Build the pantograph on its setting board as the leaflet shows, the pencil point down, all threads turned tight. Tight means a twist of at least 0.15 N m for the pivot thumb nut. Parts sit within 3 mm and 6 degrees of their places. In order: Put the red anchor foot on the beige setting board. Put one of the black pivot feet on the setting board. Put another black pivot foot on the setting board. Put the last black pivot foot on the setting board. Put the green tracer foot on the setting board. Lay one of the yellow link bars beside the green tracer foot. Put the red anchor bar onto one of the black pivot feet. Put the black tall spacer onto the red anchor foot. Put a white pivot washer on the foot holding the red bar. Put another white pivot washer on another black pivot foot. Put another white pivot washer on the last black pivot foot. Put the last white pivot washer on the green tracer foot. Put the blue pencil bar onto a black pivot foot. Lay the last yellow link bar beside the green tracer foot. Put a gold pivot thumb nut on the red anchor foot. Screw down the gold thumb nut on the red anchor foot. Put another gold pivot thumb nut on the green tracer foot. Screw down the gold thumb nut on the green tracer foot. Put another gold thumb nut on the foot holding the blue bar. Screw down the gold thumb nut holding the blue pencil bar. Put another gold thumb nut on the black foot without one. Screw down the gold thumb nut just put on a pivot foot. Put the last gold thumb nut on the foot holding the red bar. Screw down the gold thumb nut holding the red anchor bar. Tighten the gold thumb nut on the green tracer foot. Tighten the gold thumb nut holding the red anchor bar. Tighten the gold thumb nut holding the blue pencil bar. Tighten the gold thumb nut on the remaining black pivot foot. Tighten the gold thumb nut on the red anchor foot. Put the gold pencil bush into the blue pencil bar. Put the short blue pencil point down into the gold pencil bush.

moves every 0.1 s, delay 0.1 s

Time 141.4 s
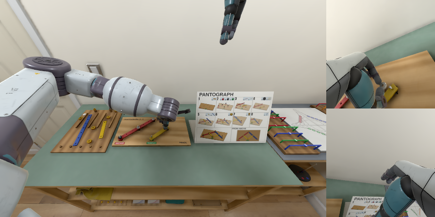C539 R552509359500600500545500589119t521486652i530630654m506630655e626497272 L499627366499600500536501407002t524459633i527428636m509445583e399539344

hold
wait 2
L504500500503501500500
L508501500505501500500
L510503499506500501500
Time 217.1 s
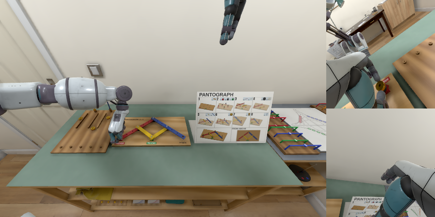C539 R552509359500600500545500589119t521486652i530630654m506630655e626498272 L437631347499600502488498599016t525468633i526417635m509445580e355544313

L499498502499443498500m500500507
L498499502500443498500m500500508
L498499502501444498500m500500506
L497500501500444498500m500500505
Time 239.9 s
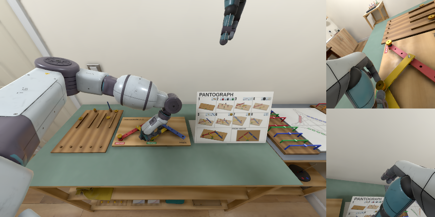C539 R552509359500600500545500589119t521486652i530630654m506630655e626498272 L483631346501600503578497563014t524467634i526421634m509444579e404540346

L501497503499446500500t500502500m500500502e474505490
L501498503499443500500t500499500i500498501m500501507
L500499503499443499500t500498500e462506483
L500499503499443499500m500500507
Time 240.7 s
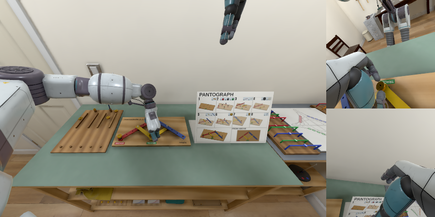C539 R552509359500600500545500589119t521486652i530630654m506630655e626498272 L483630348497600500440499580016t524468634i526417635m509445592e375544331

L497501501500446499500
L498501501501450498500
L498503500501455498500e468497470
L498502500502462498500
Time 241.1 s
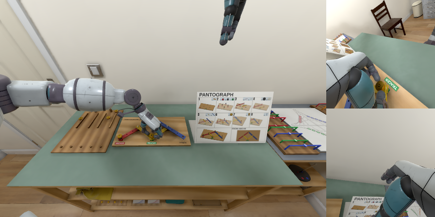C539 R552509359500600500545500589119t521486652i530630654m506630655e626498272 L482631349498600498403498523016t524468634i526417635m509445593e360542319

L499500500501473498500
L500500499501486498500
L500500500501496499500
hold
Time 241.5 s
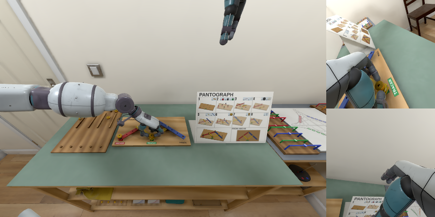C539 R552509359500600500545500589119t521486652i530630654m506630655e626498272 L482631349500600499400500498016t524468634i526417635m509445593e356542314

L500500500
Lt500498500i500502500
Lt500495500i500505500
L500500500500501500500
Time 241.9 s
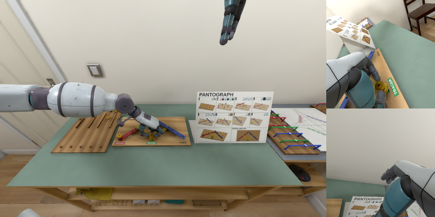C539 R552509359500600500545500589119t521486652i530630654m506630655e626498272 L482631349500600499400500498013t524466634i526419635m509445593e356542314

L500500500t500496499i501505500
L500500500500502500500t500502500i500501500
L500500500500502500500t500500499i500503499m500500499
L500500500500505500500t501497498i501505498m500501496
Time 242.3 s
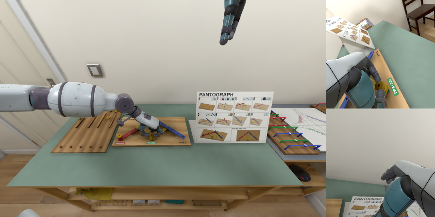C539 R552509359500600500545500589119t521486652i530630654m506630655e626498272 L482631349500600500400500501011t524465634i526422636m509445592e356542314

L501501500500514501500t500494497i501506497
L501501500500526501500m500500496e515499516
L502502500500537501500t500493498i501507498m500500496
L503502500501544500500m500500496
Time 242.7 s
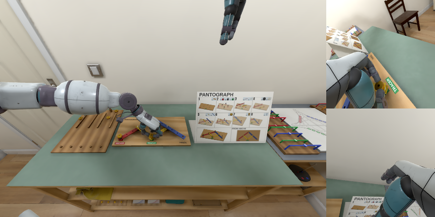C539 R552509359500600500545500589119t521486652i530630654m506630655e626498272 L482631349499600500405499531009t524463633i526423635m509446587e361542320

L503502499501550501500m500500496e537504532
L502501499500554501500m500500496
L502501498500557502500e549500536
L501502498500558502500m500500496e551498534
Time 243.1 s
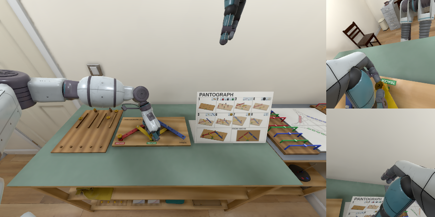C539 R552509359500600500545500589119t521486652i530630654m506630655e626498272 L483631348500600502449498586008t524463633i526424635m509446582e377544332

L501501498501558502500
L501501498501557502500e550496527
L500501498501557503500i501506497m500498498
L499501498501557503500e542492519
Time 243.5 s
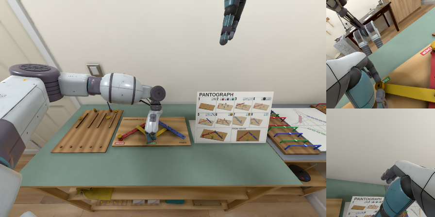C539 R552509359500600500545500589119t521486652i530630654m506630655e626498272 L483631347502600503525497597009t524463633i526424635m509445579e394542342

L499501498500557503500
L499501499501556503500e531490512
L499501499501548502500
L499501499501537502500e514492505
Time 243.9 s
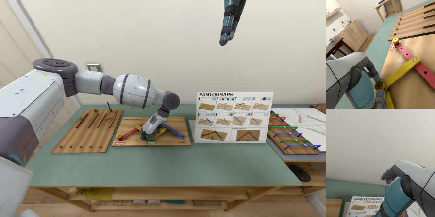C539 R552509359500600500545500589119t521486652i530630654m506630655e626498272 L483632346502600502584497554009t524463633i527424635m509444578e405540347

L499501499501521501500
hold
hold
L500501501
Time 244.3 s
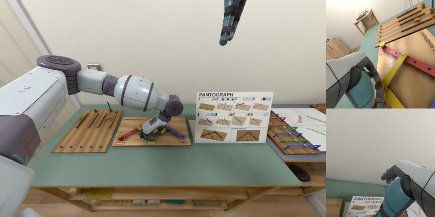C539 R552509359500600500545500589119t521486652i530630654m506630655e626498272 L483632346502600502593498538009t524463633i527424635m509444578e407539347

hold
Lt500497499i500503499
Lt501500500i500501500
L500501500500499501500t500501500i500499500
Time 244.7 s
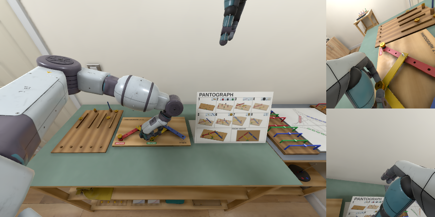C539 R552509359500600500545500589119t521486652i530630654m506630655e626498272 L483632346502600502593498538010t524464633i526423635m509444578e407539347

L500501500500498501500t500501500
L501500500500491500500t500501500i500499500
L501499501500479500500t500502500i500499500e496502499
L501497501500465500500t500504501i500496500
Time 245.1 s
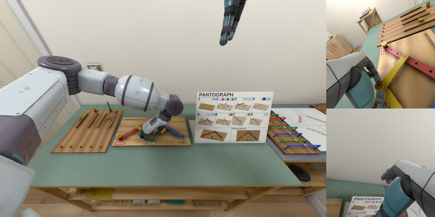C539 R552509359500600500545500589119t521486652i530630654m506630655e626498272 L483631346501600503587498550012t524465633i526422635m509444578e407539347

L502496502499453500500t500504500e483506494
L502496503499446500500t500502500e476506491
L501498503499443500500t500499499m500501504e468506487
L500499502499443500500t500498500i499499500m500501507
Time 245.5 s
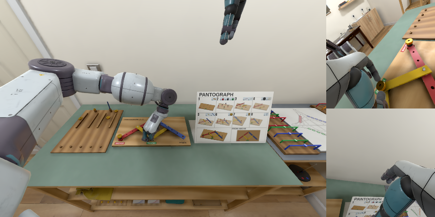C539 R552509359500600500545500589119t521486652i530630654m506630655e626498272 L483630347498600502535499594017t524469633i526418635m509444579e398541344

L500498503499442499500m500500507e457506479
L499499503499442499500m500500507
L499500503500442499500i500499500m499500507e449502470
L498501502500442499500m499501506e449500467
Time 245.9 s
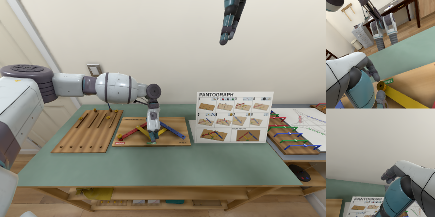C539 R552509359500600500545500589119t521486652i530630654m506630655e626498272 L484630348497600499458499591016t524467633i526417635m509445588e381543335

L498500502501443499500m500501504
L497501501501445498500e452498462
L497501501501449498500m500500501
L497501500501455498500
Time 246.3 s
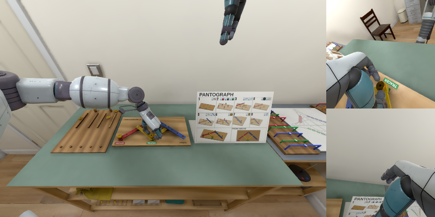C539 R552509359500600500545500589119t521486652i530630654m506630655e626498272 L483631349498600498407499537015t524467633i526417635m509446592e364542322

L498501499501462499500e476497476
L499501499501473499500
L501500500501486499500
L500500500501496499500
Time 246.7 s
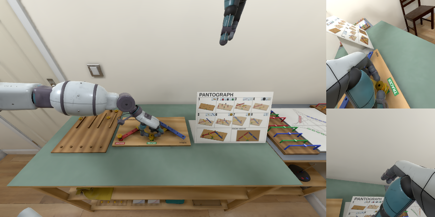C539 R552509359500600500545500589119t521486652i530630654m506630655e626498272 L482631349499600498400499499016t524467633i526417635m508446593e357541315

hold
hold
L500501499t500498500i500501500
L500501499500501500500t500495500i501505501
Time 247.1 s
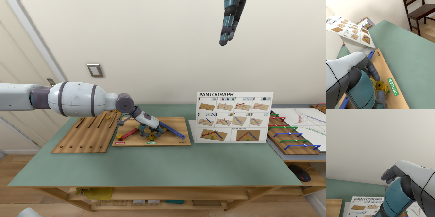C539 R552509359500600500545500589119t521486652i530630654m506630655e626498272 L482631349500600499400500498015t524467633i526417635m508445593e356541314

hold
L500500500500502500500i501505500
L500500500500502500500t500502499i500501499
L500501500501505500500t500499498i500503498m500500498
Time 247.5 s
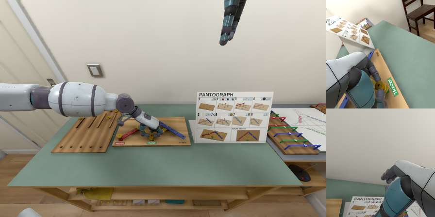C539 R552509359500600500545500589119t521486652i530630654m506630655e626498272 L482631349500600499400500501010t524464634i527421636m508445593e357541315

L501501500501514500500t500496497i500505497m500501496
L502501500501526500500t501494498i501506498e516500516
L502502500500537501500t501494498i501506498m500500496
L502503500500544501500m500500496
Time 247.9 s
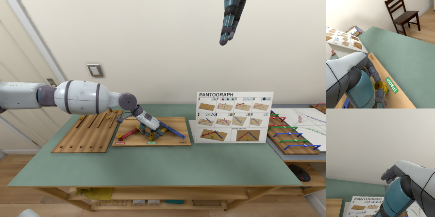C539 R552509359500600500545500589119t521486652i530630654m506630655e626498272 L482631349499600501405499531008t525463632i526422635m508446588e362542320

L503503499500551501500i501506498m500500496e538504533
L503502498501555501500t500495499m500500496
L502502498501557501500m500500496e550499536
L501502498500557502500
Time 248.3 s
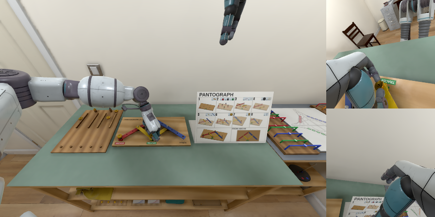C539 R552509359500600500545500589119t521486652i530630654m506630655e626498272 L483632348501600503450498586008t525463632i527423634m508446583e377543332

L501501498500558502500m501500496e552497531
L501502497501558503500
L500502497501557503500e546493523
L499502497501557503500m500498499
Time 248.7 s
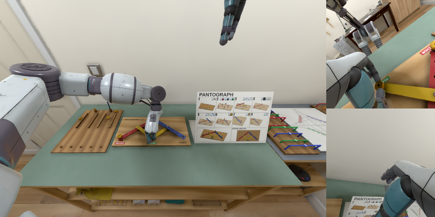C539 R552509359500600500545500589119t521486652i530630654m506630655e626498272 L483632347502600503526497597008t525463632i527423634m509446579e394542342

L498501498501558502500e537490515
L498501498501556502500
L498501498501548502500e524489508
L499502499501537502500
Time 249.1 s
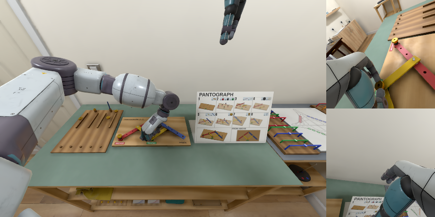C539 R552509359500600500545500589119t521486652i530630654m506630655e626498272 L483632346503600502584497554009t525463632i527423634m509444579e405538347

L499501500501521502500
hold
hold
L500502500
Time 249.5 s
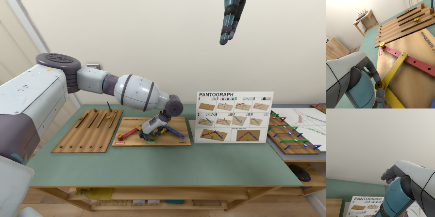C539 R552509359500600500545500589119t521486652i530630654m506630655e626498272 L483632346501600502593498537009t525463632i527423634m509444579e408537347

hold
Lt499497499i500503499
Lt500500501i500501500
L500501501500499500500t500501500i500499500
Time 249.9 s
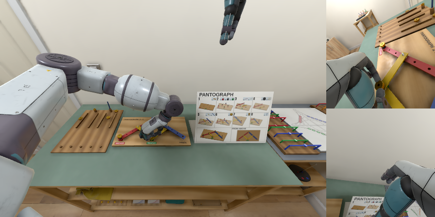C539 R552509359500600500545500589119t521486652i530630654m506630655e626498272 L483632346501600502593498537010t525463632i526423635m509444579e408537347

L500501501500498500500t500501500
L500501501501491500500t500501500i500499500
L501499501501479500500t500502500i500499500
L501498501500465500500t500504500i499497500e492505497
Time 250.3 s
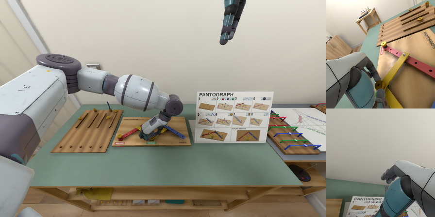C539 R552509359500600500545500589119t521486652i530630654m506630655e626498272 L483632346501600503587498549012t525465633i526421635m509444579e407538347

L502497502499453500500
L502497502499446500500t500501500i500498500e476506491
L501497503499442500500i500498500m500501505
L500498503500442500500m500500507e461505483
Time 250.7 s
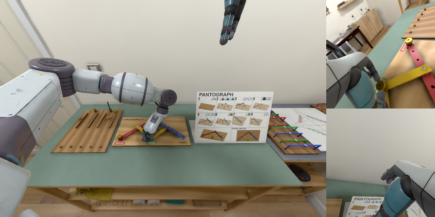C539 R552509359500600500545500589119t521486652i530630654m506630655e626498272 L484630347499600502535498594016t525467633i526418635m509444580e398541344

L499499503499442500500t499499500m500500507
L499499503500442499500m499500507e453503475
L499500503500442498500m499501506
L498500502500442498500m500501505e447499466
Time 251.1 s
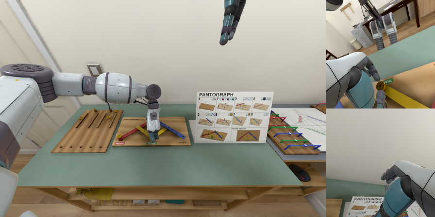C539 R552509359500600500545500589119t521486652i530630654m506630655e626498272 L484630348497600501458498591015t524467633i526417635m508445589e381542335

L497501501500442498500m500501503
L497500501501445498500m500500502e453495463
L498501501501449498500
L498501501501455498500
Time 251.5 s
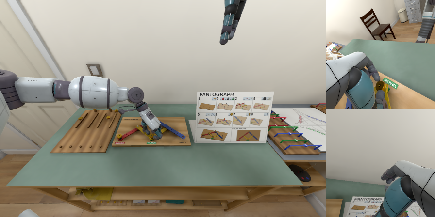C539 R552509359500600500545500589119t521486652i530630654m506630655e626498272 L483630349498600499407498537015t524466633i526417635m508446593e364540322

L498502500501462499500
L499501499501473499500
L500501499501486499500
hold
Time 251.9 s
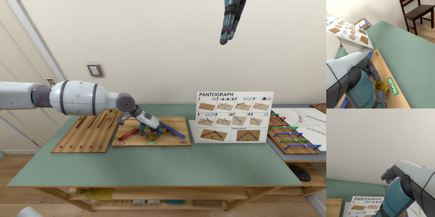C539 R552509359500600500545500589119t521486652i530630654m506630655e626498272 L482631349499600499400499499015t524466633i526417635m508445593e357540315

L500500500
hold
Lt500499501i500501501
Lt500496501i500504501
L500500500500501500500
Lt500496500i501505500
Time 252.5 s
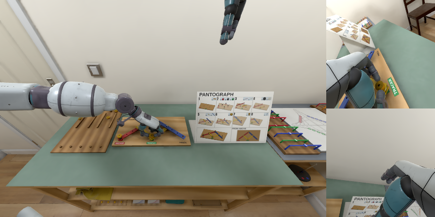C539 R552509359500600500545500589119t521486652i530630654m506630655e626498272 L482631349500600499400500498012t524465634i526419636m508445593e356540315

L500500500500502500500t500502499i500501499
L500500500500502500500t500499498i500503498m500500499
L500500500500505500500t501496497i501505497m500501496
L501501500500514500500t501494498i501506498e509498509
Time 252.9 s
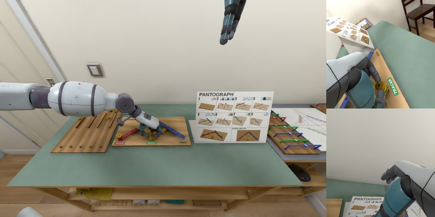C539 R552509359500600500545500589119t521486652i530630654m506630655e626498272 L482631349500600499400500501011t524465633i526421635m508445592e357541315

L501502500501526500500m500500496
L502503500501537501500t500494498i501506498m500500496
L502503499500544501500i501506498m500500496e530503528
L503503499500550501500m500500496
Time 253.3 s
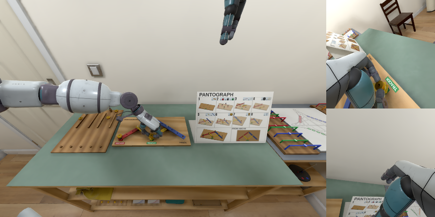C539 R552509359500600500545500589119t521486652i530630654m506630655e626498272 L483631349499600501408499539009t524463632i526422635m508446587e365541323

L502502499500554501500m500500496e544501535
L502502498500556501500
L501502498500557502500t501494499m500500496e550498533
L501502497501557502500
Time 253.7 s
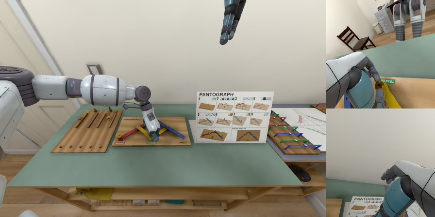C539 R552509359500600500545500589119t521486652i530630654m506630655e626498272 L483631348501600502458498591009t524463632i526422634m508446582e381542335

L501502497501558502500e550495527
L500502497501558502500m500498498
L499502498501557503500e543492519
L498502498501557503500
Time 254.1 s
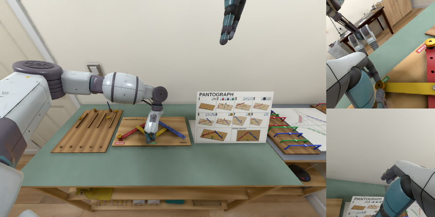C539 R552509359500600500545500589119t521486652i530630654m506630655e626498272 L483631347503600503535497594009t524463633i526423634m508445579e398540344

L498502498501556503500e532490512
L498502498501548502500
L498501499501536502500
L499502500501521502500
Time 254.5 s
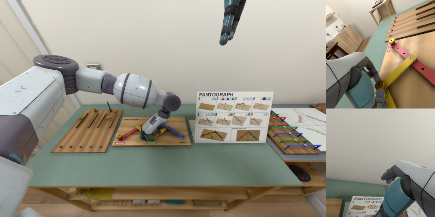C539 R552509359500600500545500589119t521486652i530630654m506630655e626498272 L483632346502600501587497549010t524463633i526423634m508444578e407537347

hold
hold
hold
L500502500501499500500t500497499i500503499
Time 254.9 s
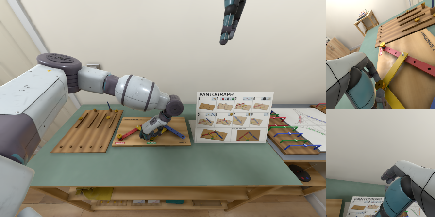C539 R552509359500600500545500589119t521486652i530630654m506630655e626498272 L483632346501600502593499538010t525463633i526422635m508444578e408537347

Lt500501500i500501500
L499501500501498500500i500499500e500497500
L500501501501495500500t500501500
L501500501500485500500t500501500i500499500
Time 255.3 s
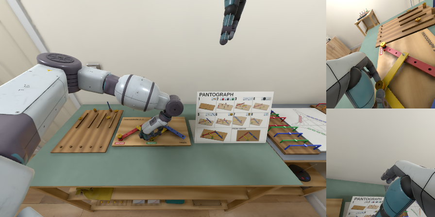C539 R552509359500600500545500589119t521486652i530630654m506630655e626498272 L483632346501600502591498540012t525464633i526421635m508444578e408536347

L501499501500473500500t500502500i500499500
L501497502500459500500t500503500i500497500e485505495
L501496503500449500500t500502500i500498500
L502496503499444500500i500497500m500501505e471505489
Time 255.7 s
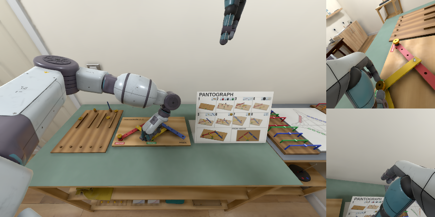C539 R552509359500600500545500589119t521486652i530630654m506630655e626498272 L483631347499600503561498580016t524467632i526419635m508444578e403539346

L500498503499442500500m500500507e463506485
L500498503500442500500m500500507
L499499503500442499500m500500507e452505476
L499499503500442499500t500500501m500501506
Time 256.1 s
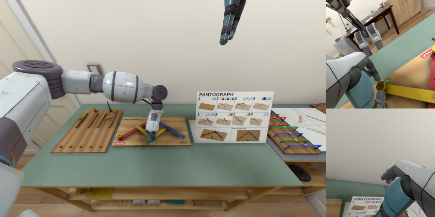C539 R552509359500600500545500589119t521486652i530630654m506630655e626498272 L484630347497600501486499599016t524467633i526417635m508444587e388541339

L498500503500442498500m500501506e448500468
L498501501500443498500
L497501502501444498500e451497463
L497501501501447499500m500500501
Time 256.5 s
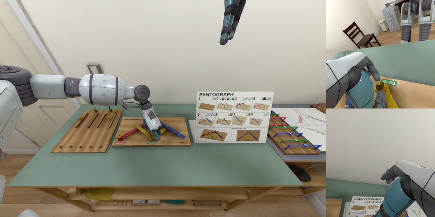C539 R552509359500600500545500589119t521486652i530630654m506630655e626498272 L483630349497600499420499560016t524467633i526417635m508445592e370541327

L497501501501451499500
L498502500501458498500
L499502500501466498500e479497479
L500501499501480498500
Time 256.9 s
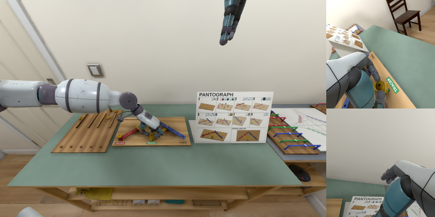C539 R552509359500600500545500589119t521486652i530630654m506630655e626498272 L482631349499600498400499505016t524467633i526417635m508445593e358540316

L501500499501492499500
L500500500
hold
hold
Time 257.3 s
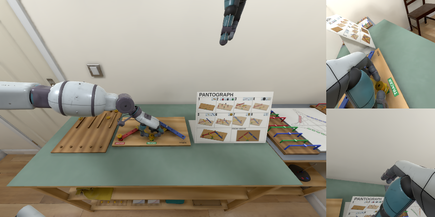C539 R552509359500600500545500589119t521486652i530630654m506630655e626498272 L482631349500600499400500498016t524467633i526417635m508445593e357540315

hold
L500501499t500498500i500501501
L500501499500501500500t500495500i500504501
L500501499500502500500i500505500
Li500505500
